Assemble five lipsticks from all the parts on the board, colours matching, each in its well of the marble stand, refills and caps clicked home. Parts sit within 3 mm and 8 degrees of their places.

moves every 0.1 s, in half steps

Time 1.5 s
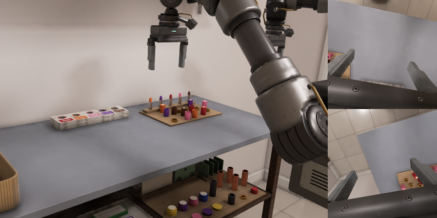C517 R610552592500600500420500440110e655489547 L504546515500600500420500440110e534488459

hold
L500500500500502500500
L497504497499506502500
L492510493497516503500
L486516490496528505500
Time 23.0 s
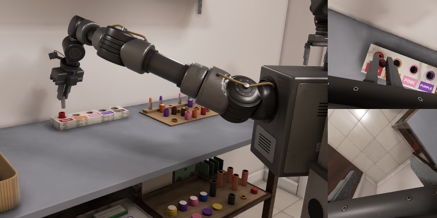C517 R672552618500600500401500483110e692489558 L405588563470591527567500574015e467528499

L491516495
hold
hold
hold
hold
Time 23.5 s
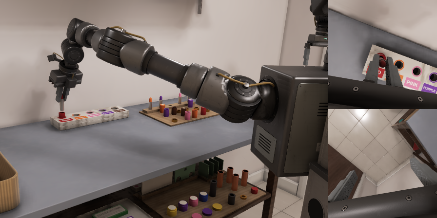C517 R672552618500600500401500483110e691489558 L405590563470591527567500574015e466529499

L499504502
L496506505
L496508505
L499510502
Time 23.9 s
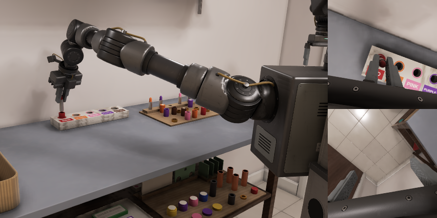C517 R672552618500600500401500483110e691489558 L404591563470591527567500574015e467530500

L500512500e494518492
L501514498
L501512498
L500506500500500500500
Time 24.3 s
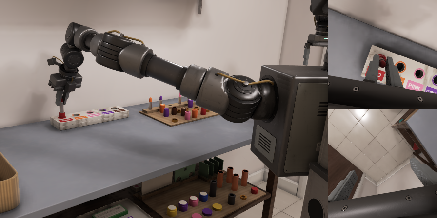C517 R672552618500600500401500483110e692489558 L404594563470591527567500574015e466532499

hold
hold
hold
L502510501
L502522501
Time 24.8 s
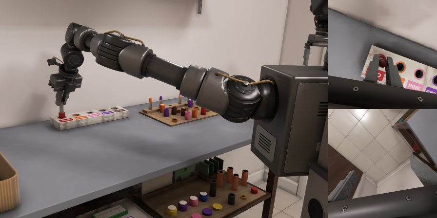C517 R672552618500600500401500483110e692489558 L404594563470591527567500574015e465533499

L501530498
L498528499
L500528500
L500524500
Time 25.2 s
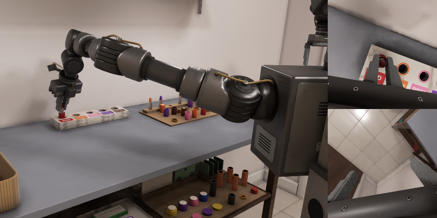C517 R672552618500600500401500483110e692489558 L404599563470591527567500574015e464535498

L500526500
L498530499
L498530499e498518501
hold
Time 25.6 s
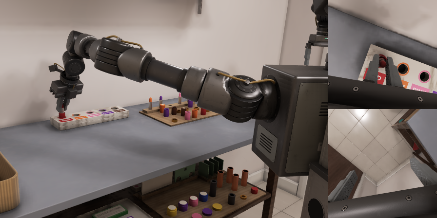C517 R673552617500600500401500483110e692489558 L404600563468591528567500574015e464537497

hold
hold
L498506499
L498490499
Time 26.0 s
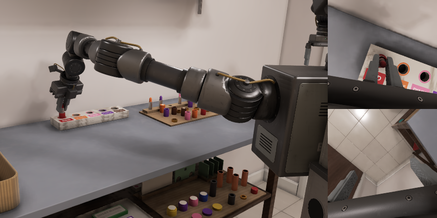C517 R673552617500600500401500483110e692489558 L404600563468591528567500574015e464537497

L498488499
hold
hold
hold
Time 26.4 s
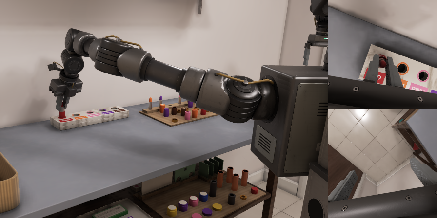C517 R672552618500600500401500483110e692489558 L404598563470591527567500574015e464536498

L500500500
hold
L500504500
L500510500500500500523
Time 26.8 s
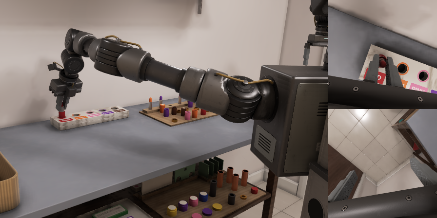C517 R672552618500600500401500483110e692489558 L404598563470591527567500574015e464536498

hold
hold
hold
hold
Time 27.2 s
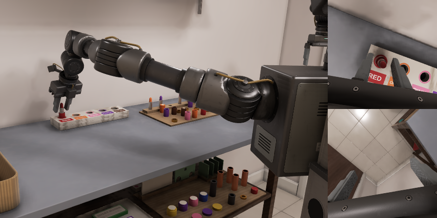C517 R672552618500600500401500483110e692489558 L404600563470591527567500574038e464537498

hold
hold
L501494498
L502480499
L504452499
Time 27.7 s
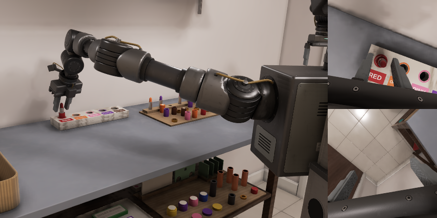C517 R672552618500600500401500483110e692489558 L404598563470591527567500574038e464536498

L513426504
L536410507
L562414510
L590442515
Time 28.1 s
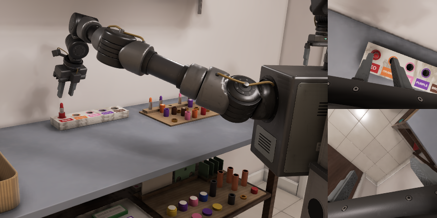C517 R672552618500600500401500483110e692489558 L410583565470591528567500574038e466529498

L609476519e497478463
L617506521
L621520520
L623526521e499500498
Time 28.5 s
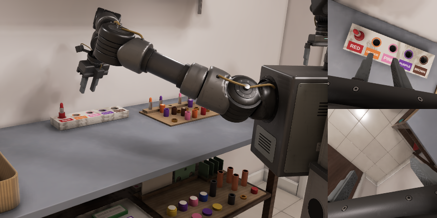C517 R672552618500600500401500483110e692489558 L432581568469591527567500574038e465527492

L623526521e506488508
L623524521e515474519
L625524522e519472527
L625524522e526466537
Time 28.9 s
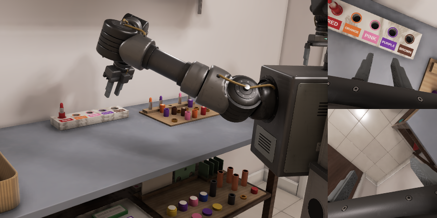C517 R672552618500600500401500483110e692489558 L455585573469591528567500574038e468523495

L625526522e532464547
L621526520e536466555
L623526521e540472562
L623526521e545478570
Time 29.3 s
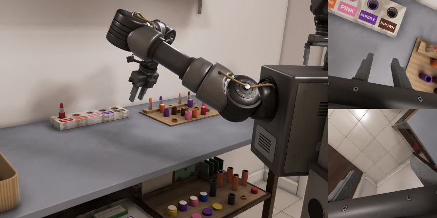C517 R672552618500600500401500483110e692489558 L478590577469591527567500574038e474516505

L623524523e559466573
L623522523e571460576
L619522520e573466575
L610522517
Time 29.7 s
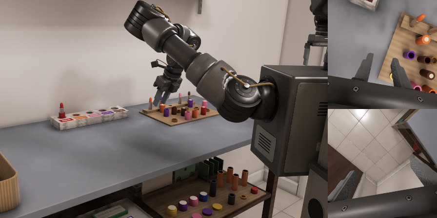C517 R672552618500600500401500483110e692489558 L502594581469591527567500574038e487510520

L590524515
L558524509
L528524504
L508516500
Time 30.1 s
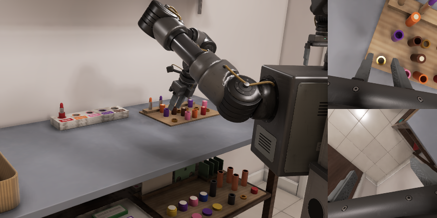C517 R672552618500600500401500483110e692489558 L515599583470591527567500574038e495510529

hold
L500500500
hold
hold
L500508500
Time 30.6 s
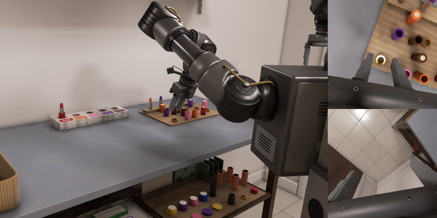C517 R672552618500600500401500483110e692489558 L515600584470591527567500574038e495510530

L500520500
L500536500
L502550501
L500548500
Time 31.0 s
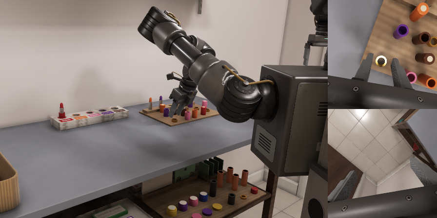C517 R672552618500600500401500483110e692489558 L515606584470591527567500574038e495514532

L500536500
L500520500
hold
hold
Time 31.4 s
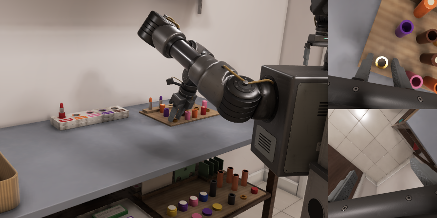C517 R672552618500600500401500483110e692489558 L515611584470591527567500574038e494518534

L500500500500500500462
hold
hold
hold
hold
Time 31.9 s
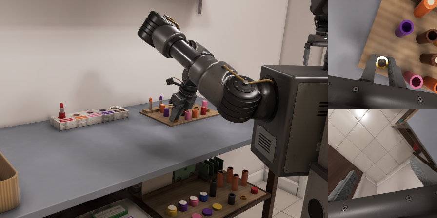C517 R672552618500600500401500483110e692489558 L515611584470591527567500574024e494518534

hold
L498482499e502484492
L490466497e498474480
L459456492e473476458
L426458484e448488438
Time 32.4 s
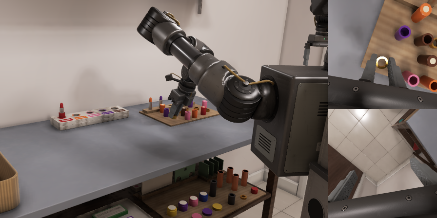C517 R672552618500600500401500483110e692489558 L513606583470591527567500574024e493514530

L395466480e432500423
L384474477e430510416
L382478476e433518417
L384478477e441520419
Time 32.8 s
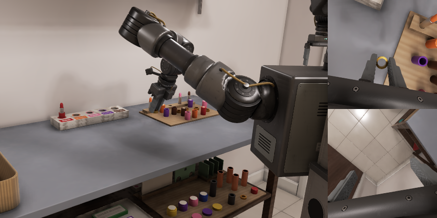C517 R672552618500600500401500483110e692489558 L492601579470592527567500574024e480515515

L382478476e448520423
L384480477e455524430
L381480478e462522434
L381480478
